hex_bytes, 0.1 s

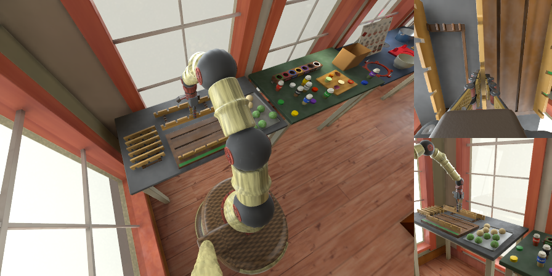R -85 818 651, 3 100 -5, 42 -6 -91, 10. Base. Camera 1726, 0 87 50, 100 0 0

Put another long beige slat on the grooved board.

8309168207EA7EE805FFF800800800
